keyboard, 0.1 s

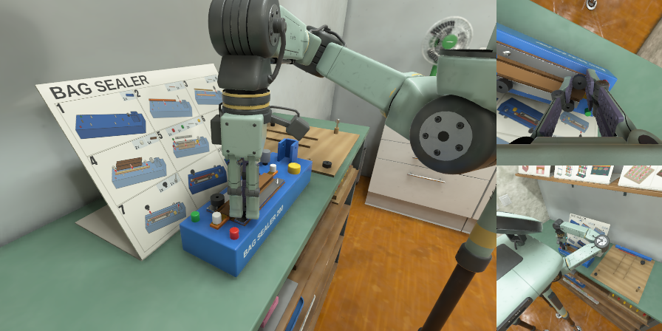R -3 231 335, 0 100 -1, -15 -1 -99, 22. Base. Camera 323, 0 45 89, 100 0 0

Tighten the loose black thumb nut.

> e13 x6
